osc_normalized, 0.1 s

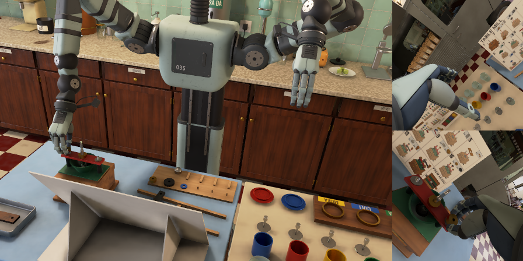R 465 -304 161, -1 0 -100, 100 9 -1, 17, tips 11 23 104, 21 53 105, 5 53 105, -8 36 47. L 438 342 445, 0 0 -100, -100 0 0, 81, tips 13 10 103, 18 -89 104, 3 -89 105, -11 -90 102. Base. Camera 1241 282 776, -84 -19 -51, -25 97 6

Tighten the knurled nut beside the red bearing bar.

[0.004, -0.005, -0.001, -0.007, 0.010, -0.251, 0.95, 0.000, 0.000, 0.000, 0.000, 0.000, 0.000, 0.000, 0.000, 0.000, 0.000, 0.000, 0.000, 0.000, -0.002, 0.001, 0.000, 0.000, 0.000, -1.00, 0.000, 0.000, 0.000, 0.000, 0.000, 0.000, 0.000, 0.000, 0.000, 0.000, 0.000, 0.000, 0.000, 0.000, 0.000]
